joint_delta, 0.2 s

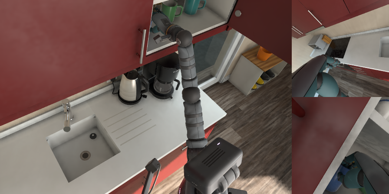R joints 154 49 -81 39 -142 83 -164, 387 -581 864, 48 -41 -77, 44 -65 62, 26, tips 14 51 120, 24 90 128, 2 94 127, -17 95 124, -36 121 88. L joints 161 15 -107 28 112 -115 13, 370 184 827, 0 0 -100, -100 0 0, 96, tips 15 12 123, 21 -106 124, 4 -106 125, -13 -107 122, -28 -104 102. Torso joints 849. Camera 319 309 1484, 2 -63 -78, -98 -16 10

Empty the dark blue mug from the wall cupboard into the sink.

R501500500500500501500489t504500500i499486501m501487500r497486500l500500500
